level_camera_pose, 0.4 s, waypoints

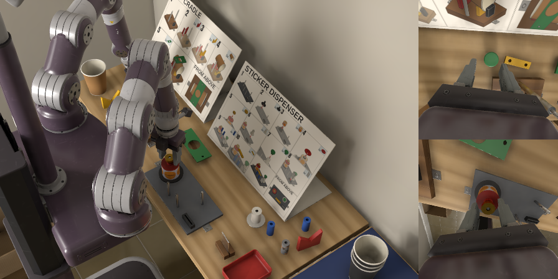R -131 1409 1123, 0 100 -2, 87 -1 -49, 43. L -217 1433 1470, 31 94 15, 43 1 -90, 52. Base. Camera 1504, 0 76 65, 100 1 0
R467852531500600498587499451043 L446858618531594515543501410052 B500500500

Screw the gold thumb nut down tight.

R467852531500600498587499450000 L446858617 B500500499
